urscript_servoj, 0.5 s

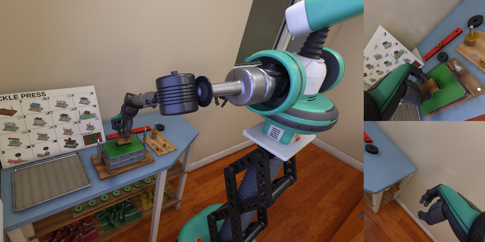R joints 81 65 -112 115 -146 43 -112, 447 -217 154, 0 0 -100, 98 18 0, 18, tips 15 30 125, 24 63 125, 6 63 126, -10 40 66, -21 39 60. L joints 90 82 -119 96 67 -37 24, 432 465 146, -16 12 -98, -99 3 17, 25, tips 15 -26 124, 24 -65 125, 6 -66 125, -10 -43 56, -22 -42 51. Torso joints 426. Base. Camera -253 808 718, 60 -61 -52, -63 -76 15
servoj([1.4128, 1.1360, -1.9530, 2.0113, -2.5442, 0.7537, -1.9616]) # right
rq_move(208) # right
set_thumb([0.015, 0.030, 0.125]) # right
set_index([0.024, 0.063, 0.125]) # right
set_middle([0.006, 0.063, 0.126]) # right
set_ring([-0.010, 0.040, 0.066]) # right
set_little([-0.021, 0.039, 0.060]) # right
servoj([1.5670, 1.4319, -2.0727, 1.6799, 1.1775, -0.6404, 0.4144]) # left
rq_move(189) # left
set_thumb([0.015, -0.026, 0.124]) # left
set_index([0.024, -0.065, 0.125]) # left
set_middle([0.006, -0.066, 0.125]) # left
set_ring([-0.010, -0.043, 0.056]) # left
set_little([-0.022, -0.042, 0.051]) # left
set_torso([0.426])
set_base([0.000, 0.000, 0.0000])

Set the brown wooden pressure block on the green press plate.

servoj([1.4129, 1.1367, -1.9529, 2.0128, -2.5452, 0.7546, -1.9609]) # right
set_middle([0.006, 0.064, 0.125]) # right
servoj([1.5420, 1.4328, -2.0749, 1.6753, 1.1525, -0.5738, 0.4518]) # left
rq_move(228) # left
set_thumb([0.017, -0.045, 0.119]) # left
set_index([0.022, -0.055, 0.122]) # left
set_middle([0.006, -0.058, 0.123]) # left
set_base([0.000, 0.000, -0.0001])
